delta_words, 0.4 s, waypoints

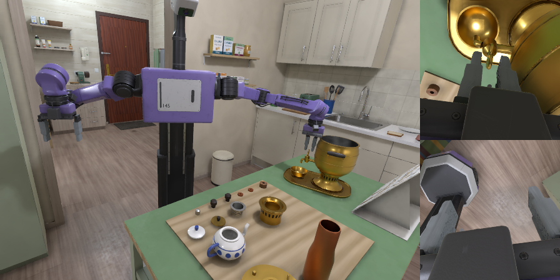R -517 293 756, 0 100 0, -98 0 -19, 94. L 550 397 1076, 0 100 0, 85 -1 -53, 22. Base. Camera 578, 2 34 94, 100 -6 0

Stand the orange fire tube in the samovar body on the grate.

R right 0 L up 103 B500500500
